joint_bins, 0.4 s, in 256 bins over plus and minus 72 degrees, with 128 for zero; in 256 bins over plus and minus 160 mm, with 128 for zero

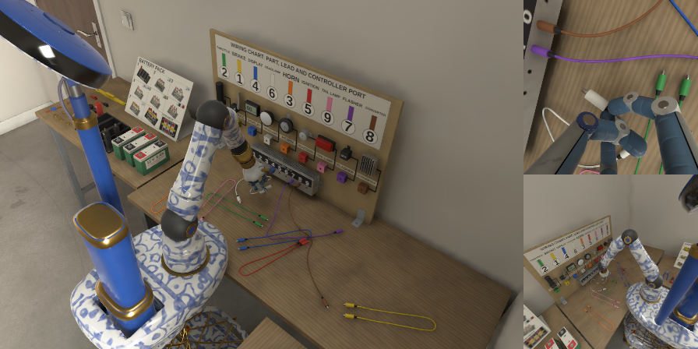R joints -4 28 16 120 -56 35 -103, 502 44 82, 27 -29 -92, -93 16 -33, 14, tips 0 28 101, 8 1 133, -8 0 133. Torso joints 524. Base. Camera -415 -755 1236, 56 50 -66, 67 -74 1

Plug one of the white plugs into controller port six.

136 143 131 108 124 125 98 0 128 128 128 128 128 128 128 128 128 128 128 128 128
